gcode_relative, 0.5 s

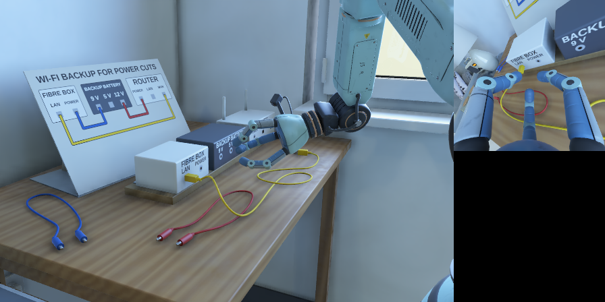R 383 -348 874, 87 35 -35, -19 -42 -89, 31, tips 0 -23 147, 20 12 146, -20 12 146. Base. Camera 130 499 1144, 31 -91 -29, -95 -32 0

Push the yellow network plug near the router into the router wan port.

G91 G1 X-80.1 Y-85.8 Z11.7 A3.8 B19.3 C1.7 S31.0
